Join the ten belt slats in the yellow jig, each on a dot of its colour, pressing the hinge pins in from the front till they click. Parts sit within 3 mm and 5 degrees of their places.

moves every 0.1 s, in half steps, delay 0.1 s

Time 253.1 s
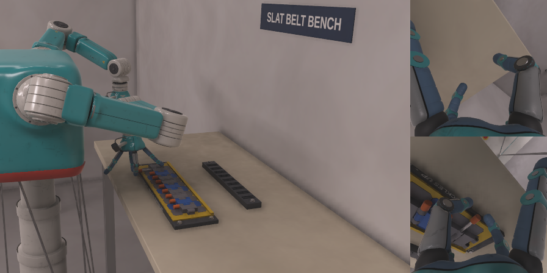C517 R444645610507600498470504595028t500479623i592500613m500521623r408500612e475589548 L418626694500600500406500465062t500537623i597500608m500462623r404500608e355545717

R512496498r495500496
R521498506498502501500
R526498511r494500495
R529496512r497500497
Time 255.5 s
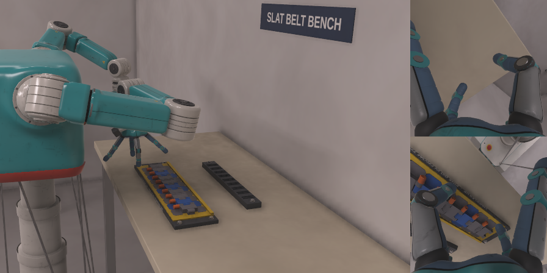C517 R447627592504600499469502595090t500449623i592500613m500552623r404500608e485578533 L418626694500600500406500465062t500537623i597500608m500462623r404500608e355545717

R481468439499496504500
R488478460
R493486477499498503500
hold
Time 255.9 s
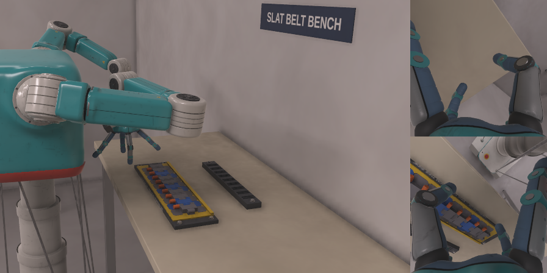C517 R443620579501600500466500594090t500449623i592500613m500552623r404500608e488574523 L418626694500600500406500465062t500537623i597500608m500462623r404500608e355545717

hold
hold
hold
hold
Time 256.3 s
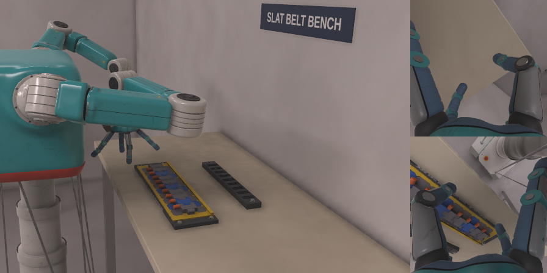C517 R442619577500600500465500594090t500449623i592500613m500552623r404500608e488574522 L418626694500600500406500465062t500537623i597500608m500462623r404500608e355545717

hold
hold
hold
hold
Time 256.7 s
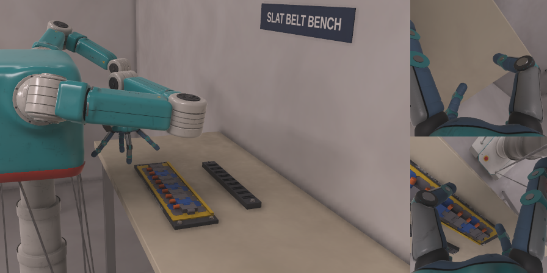C517 R442619577500600500465500594090t500449623i592500613m500552623r404500608e488574522 L418626694500600500406500465062t500537623i597500608m500462623r404500608e355545717

hold
hold
hold
hold
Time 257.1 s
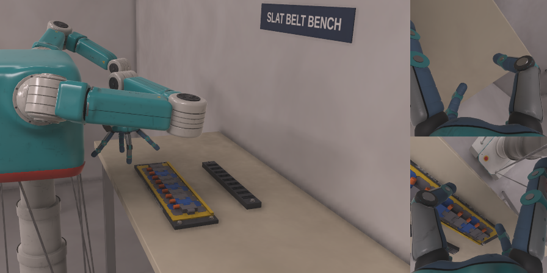C517 R442619577500600500465500594090t500449623i592500613m500552623r404500608e488574522 L418626694500600500406500465062t500537623i597500608m500462623r404500608e355545717

done
